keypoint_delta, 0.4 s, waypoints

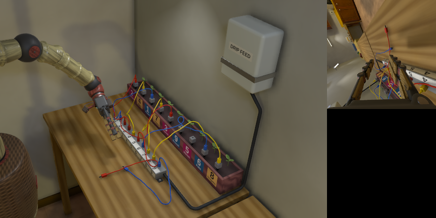R -190 1004 1288, 45 49 -75, 0 83 55, 51. Base. Camera 1141, 2 56 83, 100 -3 0

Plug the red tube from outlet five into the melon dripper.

R526482475412553497480517511 B500500500
